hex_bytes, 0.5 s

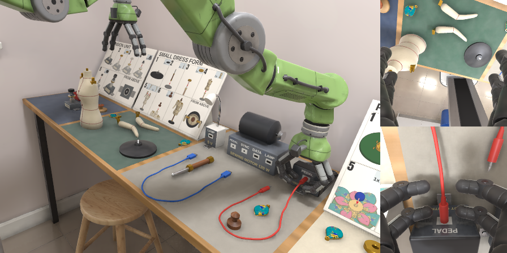R 314 402 606, -3 100 -4, -69 1 72, 28, tips 18 -22 131, 18 22 130, -18 23 130, -18 -23 131. L -226 133 994, 0 100 0, 86 0 -51, 126, tips 18 74 147, 18 -74 147, -18 -74 147, -18 74 147. Base. Camera 434, 2 38 92, 100 -6 0

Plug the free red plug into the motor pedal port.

8D682770C800800800C818008008008008008008007F37FF80080E7FD805805802800800800000800800800800800800800800800800800800800800800
